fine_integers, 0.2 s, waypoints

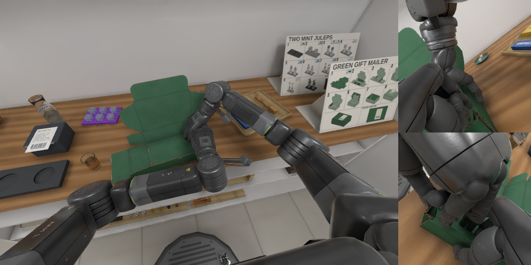R 494 -108 842, 3 -17 -99, -16 97 -17, 30, tips 15 29 124, 21 73 125, 4 75 126, -13 71 121, -28 68 110. L 444 -119 884, 49 -5 -87, -87 4 -49, 0, tips 21 -44 80, 17 -49 125, 6 -44 75, -10 -40 66, -22 -39 60. Base. Head -12 48. Camera 83 -16 1384, 63 -14 -77, -21 -98 1
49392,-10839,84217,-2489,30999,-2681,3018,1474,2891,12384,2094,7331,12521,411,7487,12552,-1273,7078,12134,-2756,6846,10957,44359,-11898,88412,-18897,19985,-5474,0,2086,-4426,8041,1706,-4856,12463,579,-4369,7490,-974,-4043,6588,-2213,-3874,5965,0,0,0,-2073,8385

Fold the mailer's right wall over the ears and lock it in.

49571,-11636,83604,-2362,31037,-2969,1501,1494,3330,12293,2078,6770,12438,431,6913,12386,-1263,6854,12078,-2750,6841,10959,44369,-11462,86879,-18988,20049,-5033,0,2093,-4372,8117,1790,-4458,12294,577,-4370,7483,-972,-4044,6580,-2179,-3842,5942,14,-5,-3,-2071,8385
